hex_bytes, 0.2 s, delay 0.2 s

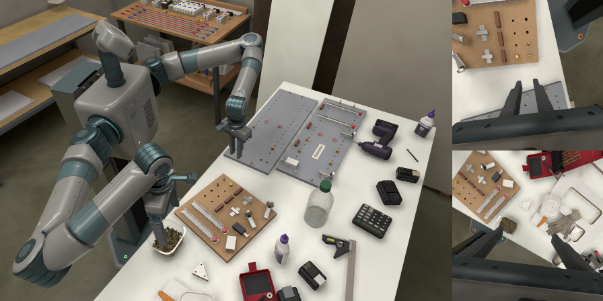R -180 807 507, 0 100 0, -13 0 -99, 122. L 25 1010 979, 0 100 0, -75 0 66, 28. Base. Camera 1971, -1 71 70, 100 2 0

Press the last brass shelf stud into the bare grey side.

8008008008008008000C98D27989A08077FB831C75800800800
